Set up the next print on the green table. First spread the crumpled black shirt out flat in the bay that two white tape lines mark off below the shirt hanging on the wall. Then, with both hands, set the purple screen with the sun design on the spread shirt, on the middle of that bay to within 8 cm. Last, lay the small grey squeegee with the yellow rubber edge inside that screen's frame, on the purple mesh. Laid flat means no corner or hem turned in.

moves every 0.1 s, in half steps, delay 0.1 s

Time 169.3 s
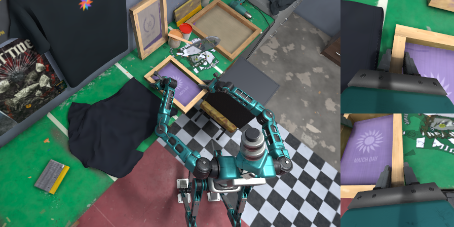C565 R595823458436562546559501581037e685789383 L511825453453577544568499573034e527798357

hold
hold
hold
hold
R499492497 L499486502
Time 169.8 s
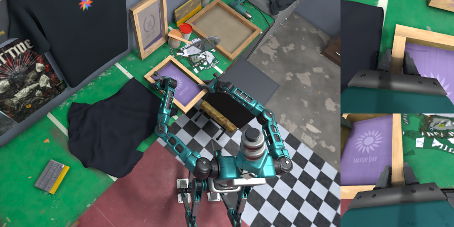C565 R595823458437562547560500580036e685789383 L511825453453577544568499573034e527798357

R499476497 L499470502
R498444495 L500442500
R499420493 L499420497
R494414489 L494414493
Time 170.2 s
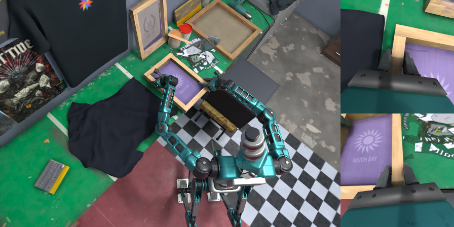C565 R595813458437562547560500580036e685784384 L511814453453577543568500573034e527793359

R484422481501492503500 L488420482500498500500
R467448460501490503500 L468446457500496500500
R449474440502488501500 L452474433503496499500
R440494430500488500500 L444496421501494498500
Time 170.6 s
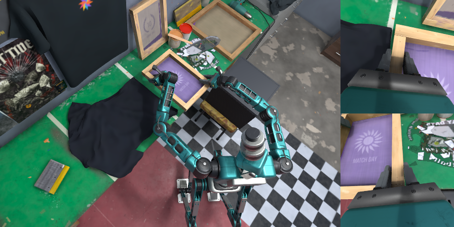C565 R588802451436562546558500581036e684777384 L504802443452577543566499575034e520790353

R441502428500486500500 L445502419500494500500
R441506428500486500500 L447504418500494500500
R439504427500486500500 L446506417500494500500
R439504427499486502500 L445506419500494500500
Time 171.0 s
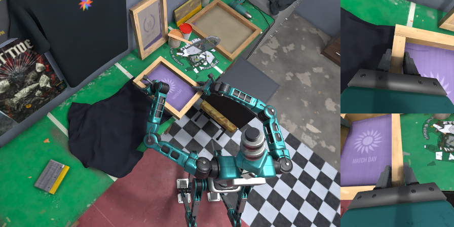C565 R577802438435562544556500583036e680776383 L493803428451577541564499577034e511791341

R439504427499486502500e474494494 L445504419498494499500
R439504427502484501500 L446504417498494499500
R441504428502484501500 L446504417500492500500
R440504425501486503500 L445506419499492502500
